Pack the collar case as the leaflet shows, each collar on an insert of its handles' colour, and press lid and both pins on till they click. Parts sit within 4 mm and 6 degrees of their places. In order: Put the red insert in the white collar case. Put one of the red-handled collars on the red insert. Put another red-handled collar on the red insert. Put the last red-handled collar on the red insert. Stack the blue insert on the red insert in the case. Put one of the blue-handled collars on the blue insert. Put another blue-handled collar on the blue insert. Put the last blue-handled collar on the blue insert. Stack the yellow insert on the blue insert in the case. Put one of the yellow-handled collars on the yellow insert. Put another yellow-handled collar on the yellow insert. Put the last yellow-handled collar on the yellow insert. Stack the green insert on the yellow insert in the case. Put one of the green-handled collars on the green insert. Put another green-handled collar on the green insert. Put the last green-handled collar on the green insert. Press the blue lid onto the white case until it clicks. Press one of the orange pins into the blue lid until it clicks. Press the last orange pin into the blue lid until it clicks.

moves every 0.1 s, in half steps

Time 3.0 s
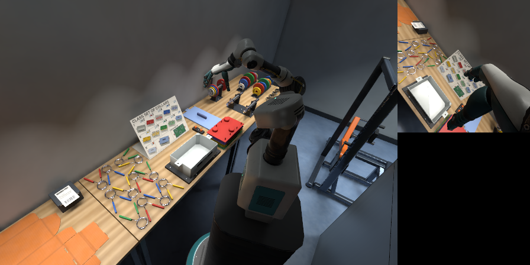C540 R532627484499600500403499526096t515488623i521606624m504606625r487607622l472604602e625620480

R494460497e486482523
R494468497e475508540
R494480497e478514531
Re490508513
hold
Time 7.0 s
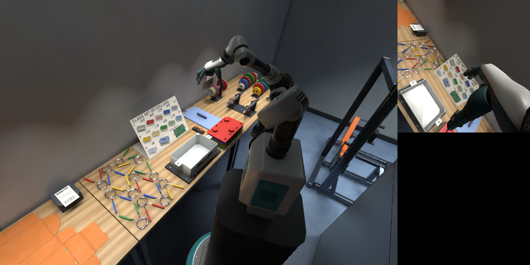C540 R524625489498600502402497521096t515488623i523606624m506606625r490540566l479539560e615623490

R446526522504494505500
R441532523504494505500e434570537
R437538524504494505500e432572531
R433544523504494505500e434576524
R431552521504496505500e436574517
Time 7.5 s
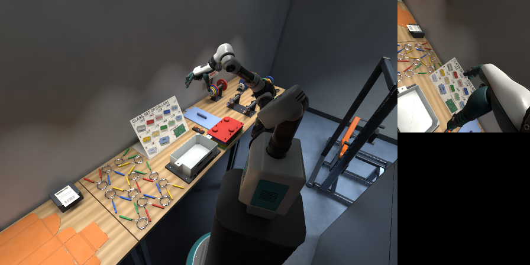C540 R510636496493600504402493516096t515488623i523606624m506606625r490540566l479539560e599639498

R432558518502496506500e438578510
R432562515502498506500e439582505
R435568513501498504500e439586496
R437576509501500504500
R439582505
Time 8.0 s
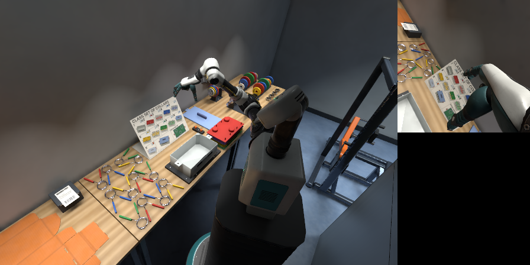C540 R491656501489599505402488514096t515488623i523606624m506606625r490540566l479539560e583660498

R443584498500502503500
R447590493498502501500
R454592489499504498500
R460594484499506498500
R466592479499506498500
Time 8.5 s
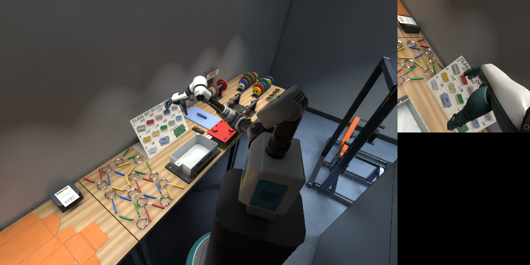C540 R479680499489599503402489517096t515488623i523606624m506606625r490540566l479539560e570684489

R471590475499504496500
R477586470499504496500
R483582467499506496500
R487578466498506494500
R491570468498506494500
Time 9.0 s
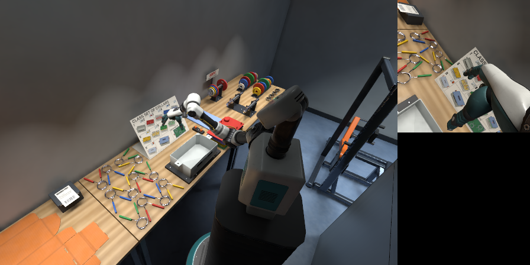C540 R475701493493600502403493521096t515488623i523606624m506606625r490540566l479539560e563702473

R494564468498504494500
R497556469498504494500
R500548469500504494500
R500540472500504494500
R501532476
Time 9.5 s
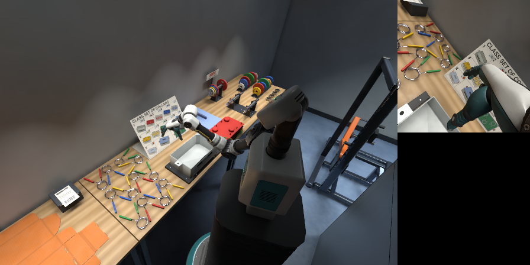C540 R474716485499600500403499526096t515488623i523606624m506606625r490540566l479539560e561712460

R502524480499502496500
R503516487
R501506492
R500500494
hold
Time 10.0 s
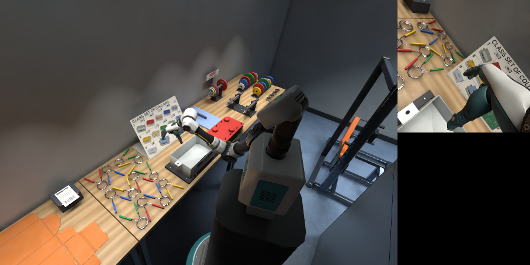C540 R474720483500600500403500526096t515488623i523606624m506606625r490540566l479539560e560715456

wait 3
R502496496
R502494496
R502494496
hold
hold
R507502499500488500500t500504501i500494501m500495500
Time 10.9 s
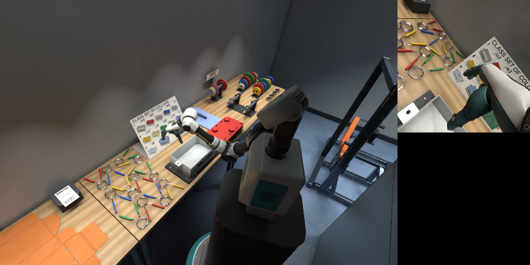C540 R474719483500600500403500526096t515488623i523606624m506606625r490540566l479539560e560715456

R514508504500476500500t500512501i500485501m500488500
R528518515501458502500i501486501m500488500
R543524526500444503500t500513500i501489500m500488500
R558526541500440503500t500512500i500491500m500488500
R568524553498442501500t500506500i500496500m500490500
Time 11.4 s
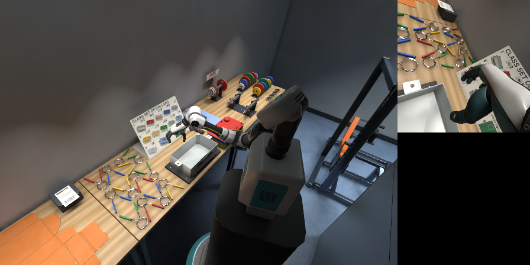C540 R482725488499600501401499488068t515505624i524587626m506589625r490540566l479539560e579704475

R578522562497446503500t500506500i500496500m500495500
R586520574497450503500t500504500i500499500m500499500
R588516580498456501500t500514499i499493499m500495499r500500498l500501498
R590514586498460501500t500503500i500499500m500498500r500501500l500500499
R589512587500464503500t500498500r500500501
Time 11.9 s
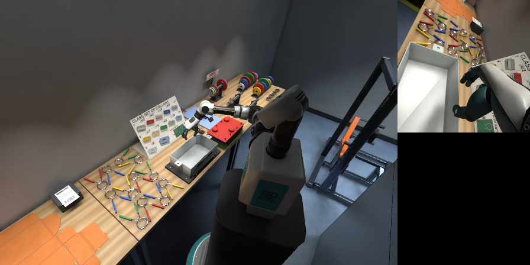C540 R504731507499600499414498448049t515517624i523581625m506581625r490540565l479539559e597671494

R588512586498466501500m500502500r500500501l500500501
R589512584498466501500m500501500
R587512581498468501500
R574510566500474500500
R553508544499480498500
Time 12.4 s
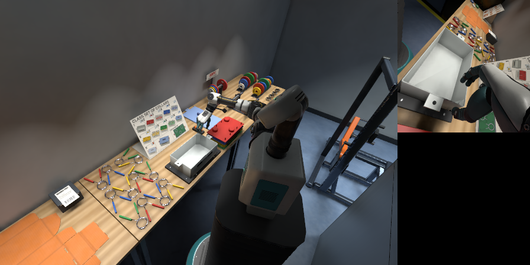C540 R525734529496600498432496427057t515511624i524583626m506583625r490540566l478539560e595669495

R531504521
R511500504500496497500
hold
hold
hold
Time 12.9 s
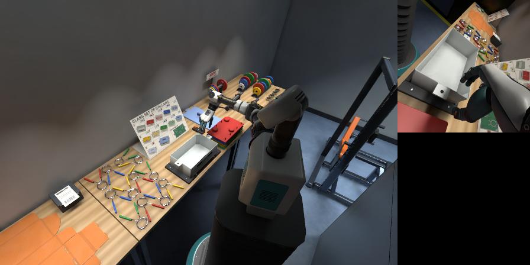C540 R529735533498600497435496424057t515511624i524583626m506583625r490540566l478539560e593671495

hold
hold
B499497495
B496489484
B493481472
B490475463
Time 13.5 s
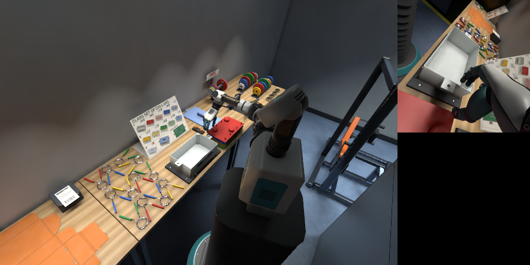C540 R538735537498600498432497427057t515511624i524583626m506583625r490540566l478539560e601672497

B488471458
B488471456
B489473459
R497492489 B491478466
B494485477
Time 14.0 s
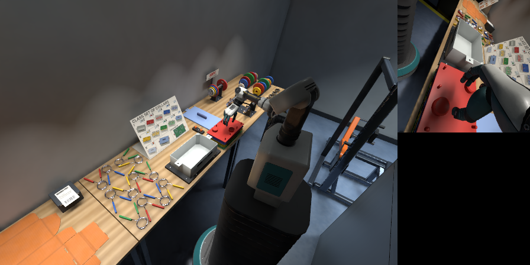C540 R572735553497600497422496437057t515511624i524583626m506583625r490540566l478539560e630671504

B497493490
hold
hold
hold
hold
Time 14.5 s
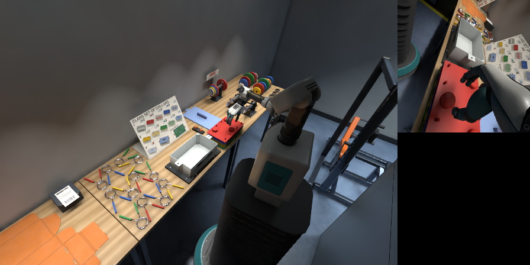C540 R578735555497600498421497439057t515511624i524583626m506583625r490540566l478539560e633671504

hold
hold
hold
hold
R499514494
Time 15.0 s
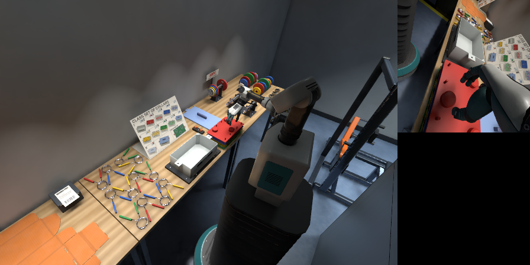C540 R579735555497600498421496439057t515511624i524583626m506583625r490540566l478539560e633671504

R499534494
R496546495
R495540496
R498524496
hold
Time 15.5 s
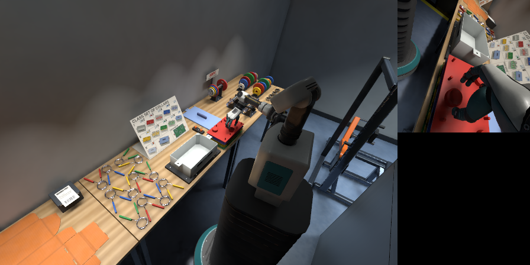C540 R578745555497600497421496439057t515511624i524583626m506583625r490540566l478539560e629679503

R501496496
hold
hold
R502502497
R502510497
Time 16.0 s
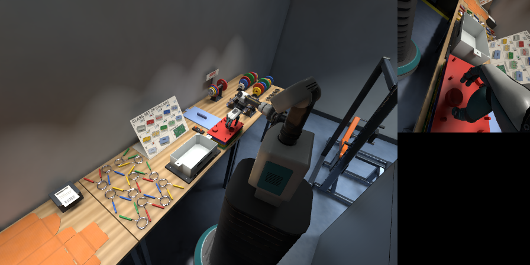C540 R579745555497600498421497439057t515511624i524583626m506583625r490540566l478539560e629679503

R501520498
R500524497
R499522494
R501514496
R500506497
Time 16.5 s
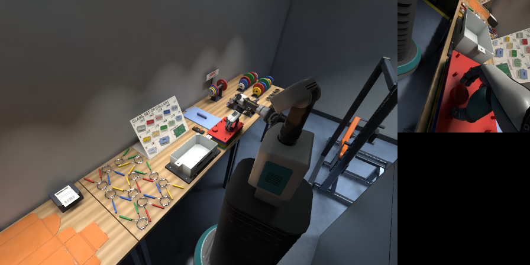C540 R579751555497600498421496439057t515511624i524583626m506583625r490540566l478539560e625683502

hold
hold
Rt500507500i500494500m500494500
Rt500513500i500488500m500488500
Ri500488500m500488500
